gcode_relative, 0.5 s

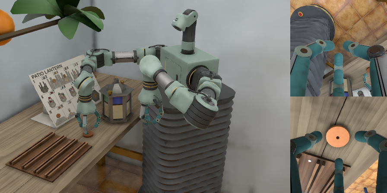R 522 -81 47, 0 -1 -100, -56 83 0, 65, tips 0 -41 146, 35 20 146, -35 21 147. L 337 236 209, 0 -1 -100, 90 44 0, 19, tips 0 18 146, 15 -9 146, -14 -9 147. Base. Camera 831 1256 854, -38 -82 -43, -91 41 1

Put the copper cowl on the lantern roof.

T1 G91 G1 X0.7 Y-0.4 Z-12.4 A0.0 B0.0 C0.0 S64.5
T1 M100 (thumb) 0.0 2.0 0.0
T1 M100 (index) -1.5 -0.4 0.1
T1 M100 (middle) 1.6 -1.0 0.0
T2 G91 G1 X-0.2 Y-0.3 Z0.1 A0.0 B0.0 C0.0 S19.2
